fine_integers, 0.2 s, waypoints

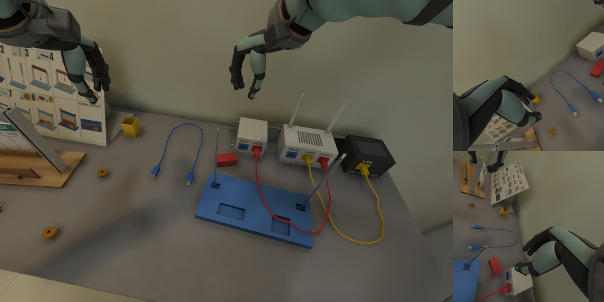R 525 -171 1068, 0 1 -100, 94 34 0, 26, tips 13 20 105, 17 59 105, 3 59 106. L 557 90 1068, 0 0 -100, -97 26 0, 26, tips 13 -20 104, 18 -58 105, 3 -59 106. Base. Camera 216 -26 1250, 63 -25 -73, -29 -96 8
52537,-17102,106845,-17990,-25708,-56,2635,1266,1976,10512,1731,5850,10549,320,5892,10562,55687,8973,106794,-19071,24920,24,2619,1272,-1979,10440,1788,-5839,10501,305,-5877,10556,0,0,0

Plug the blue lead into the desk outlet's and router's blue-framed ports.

52574,-17179,106808,-17987,-25702,-62,2627,1277,1911,10508,1737,5878,10548,323,5898,10558,55845,8780,106306,-19452,24627,41,2753,1264,-1833,10441,1789,-5990,10500,306,-6030,10554,-3,-8,2
